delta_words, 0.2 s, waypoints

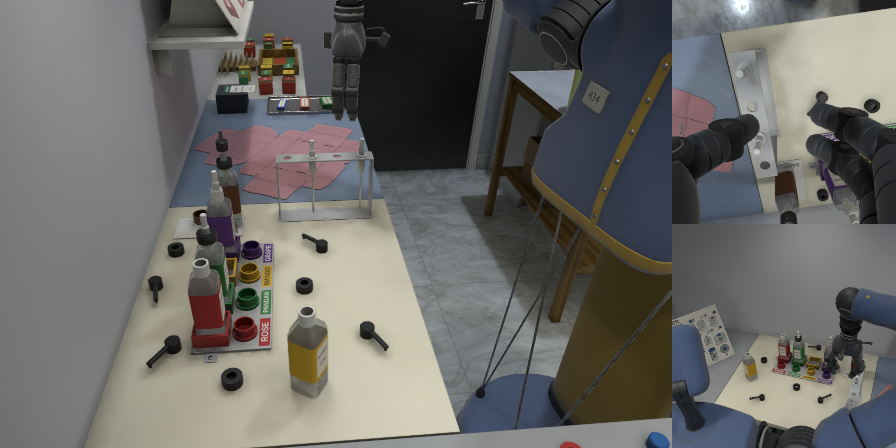R 26 399 1072, 0 100 -5, -11 -5 -99, 43, tips 0 -33 176, 15 32 178, -15 32 178. Base. Camera 710, 0 55 83, 100 0 0

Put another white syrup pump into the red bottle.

R right 34 down 25 away 40 ccw 9 close 1t500500500i500500500m500500500 B500500500
